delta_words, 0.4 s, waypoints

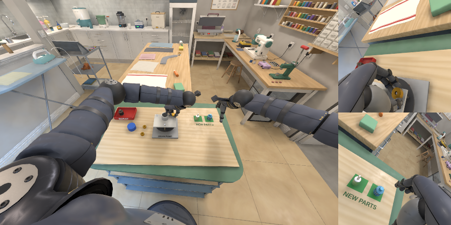R 300 485 467, 1 100 0, 14 0 99, 96, tips 15 -12 123, 21 106 124, 4 106 125, -13 107 122, -28 104 102. L 28 519 488, 0 100 0, 65 0 -76, 15, tips 14 -32 123, 24 -63 125, 6 -61 124, -10 -43 56, -22 -42 51. Base. Head 22 46. Camera 652, 0 72 70, 100 0 0

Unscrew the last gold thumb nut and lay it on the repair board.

R right 0 L up 4 away 2 cw 14 close 4t500501500i500499500m500499500r500500500l501501500 B500500500
